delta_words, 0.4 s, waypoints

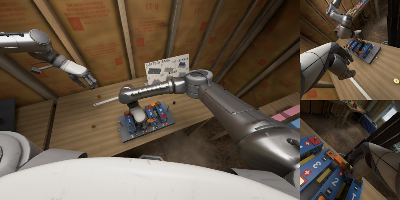R -49 624 258, -1 100 0, 52 1 -85, 28, tips 15 29 134, 26 72 135, 7 73 135, -11 43 71. L -356 428 392, 1 100 0, -100 1 7, 28, tips 15 -29 134, 26 -73 136, 7 -72 135, -11 -43 71. Base. Head 5 55. Camera 761, 0 82 57, 100 0 0

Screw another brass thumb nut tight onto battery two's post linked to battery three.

R right 1 down 11 ccw 7 tipright 1 close 10t501504500i500494500m500493500r500500500 L right 1t500500500i500500500m500499500r500500500 B500500500 E501500
